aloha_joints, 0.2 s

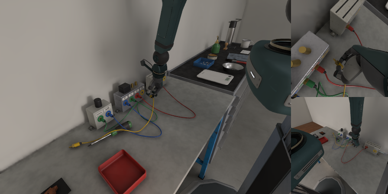R joints 21 64 103 6 90, 526 -140 42, 31 53 -79, -21 -77 -60, 1, tips 17 35 106, 19 56 108, 7 45 63. Torso joints 858. Base. Camera 248 514 504, 35 -76 -54, -91 -41 -2
[0.361, 1.111, 1.791, 0.111, 1.574, 0.01, 0.017, 0.035, 0.106, 0.019, 0.056, 0.108, 0.007, 0.045, 0.063, 0.858, 0.000, 0.000, 0.000]

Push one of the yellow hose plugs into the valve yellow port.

[0.363, 1.115, 1.775, 0.137, 1.559, 0.00, 0.021, 0.055, 0.093, 0.023, 0.037, 0.094, 0.006, 0.045, 0.063, 0.858, 0.000, 0.000, 0.000]
